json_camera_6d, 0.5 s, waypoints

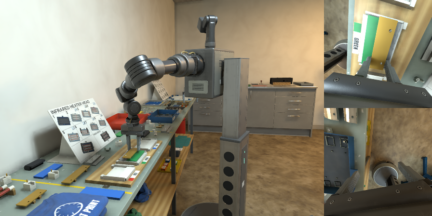R 252 -62 1993, 2 98 19, 99 -5 12, 110. L -142 201 1140, 2 98 18, -97 -2 24, 39. Base. Camera 461, -2 -98 -18
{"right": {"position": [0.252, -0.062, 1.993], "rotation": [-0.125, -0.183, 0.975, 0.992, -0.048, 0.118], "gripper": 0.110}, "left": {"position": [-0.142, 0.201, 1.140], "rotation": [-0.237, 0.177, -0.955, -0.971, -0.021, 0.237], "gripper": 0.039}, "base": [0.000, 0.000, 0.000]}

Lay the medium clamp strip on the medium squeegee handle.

{"right": {"position": [0.252, -0.062, 1.994], "rotation": [-0.125, -0.183, 0.975, 0.992, -0.048, 0.118], "gripper": 0.110}, "left": {"position": [-0.142, 0.210, 1.141], "rotation": [-0.236, 0.177, -0.955, -0.971, -0.022, 0.236], "gripper": 0.030}, "base": [0.000, 0.000, 0.000]}
